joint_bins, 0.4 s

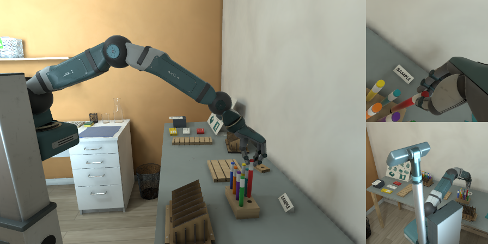R joints 78 59 64 19 0, 230 -722 199, 0 0 -100, 21 -98 0, 6, tips 15 35 124, 25 55 125, 6 57 126. Torso joints 748. Base. Camera -522 -709 534, 92 28 -26, 29 -96 -2

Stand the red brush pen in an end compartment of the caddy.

127 80 154 150 129 0 129 128 128 128 128 128 128 128 128 128 128 128 128
